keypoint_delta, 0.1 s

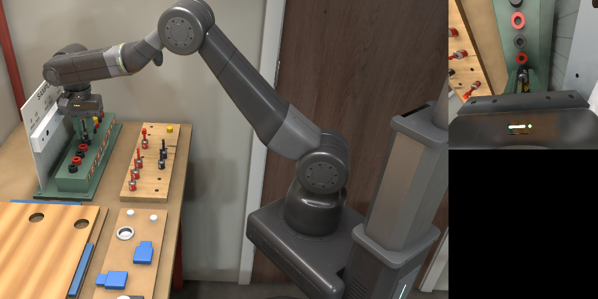R -368 668 1028, 0 100 0, -100 0 1, 22. Camera 1615, 3 56 83, 100 -5 0

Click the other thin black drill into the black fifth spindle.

R500496500513501498487501498
